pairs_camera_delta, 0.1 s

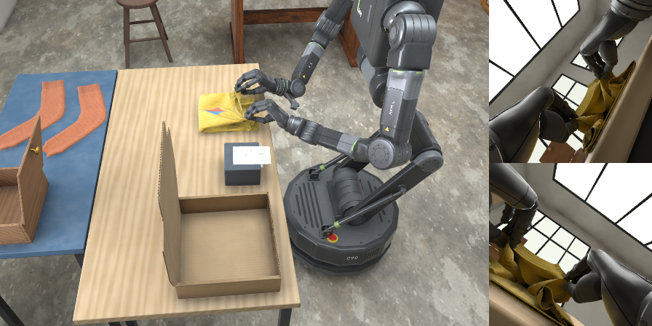R -17 -264 1666, -94 34 4, -24 -59 -77, 0, tips 16 40 124, 21 53 126, 3 49 125, -13 48 122, -28 50 109. L 14 -165 1574, -95 20 23, 26 93 28, 0, tips 16 -38 123, 22 -49 125, 4 -46 124, -13 -48 121, -28 -50 109. Base. Camera 1088, 0 -69 -73

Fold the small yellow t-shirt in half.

R: position x=+0 y=+0 z=+0 grip=+8 thumb thumb_x=-1 thumb_y=-8 thumb_z=+0 index index_x=+0 index_y=+10 index_z=+0 middle middle_x=+0 middle_y=+12 middle_z=-1 ring ring_x=+0 ring_y=+16 ring_z=+0 little little_x=+0 little_y=+15 little_z=+0 | L: position x=+0 y=+0 z=+0 grip=+10 thumb thumb_x=+0 thumb_y=+6 thumb_z=+0 index index_x=-1 index_y=-14 index_z=+1 middle middle_x=+0 middle_y=-15 middle_z=+1 ring ring_x=+0 ring_y=-14 ring_z=+1 little little_x=+0 little_y=-14 little_z=+1 | base forward=+0 left=+0 turn_left=+0.0
